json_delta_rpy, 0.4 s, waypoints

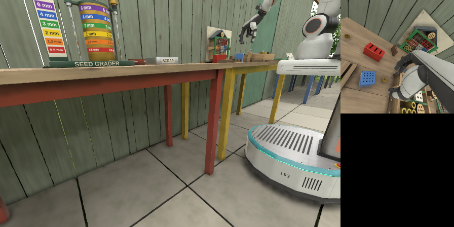R 507 -157 972, 0 -1 -100, 96 -29 0, 71, tips 22 20 177, 33 113 178, 9 112 178, -14 57 94, -31 56 85. Base. Camera -35 1263 807, 69 -64 -33, -68 -73 -2

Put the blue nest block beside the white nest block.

{"arm": {"position": {"x": 9.8, "y": 69.0, "z": -24.8}, "rotation": {"roll": 0.8, "pitch": -0.4, "yaw": 23.5}, "thumb": {"thumb_x": -0.1, "thumb_y": 0.3, "thumb_z": 0.0}, "index": {"index_x": 0.0, "index_y": 0.1, "index_z": 0.0}, "ring": {"ring_x": 0.0, "ring_y": 0.1, "ring_z": -0.1}, "little": {"little_x": 0.2, "little_y": 0.0, "little_z": 0.2}}}
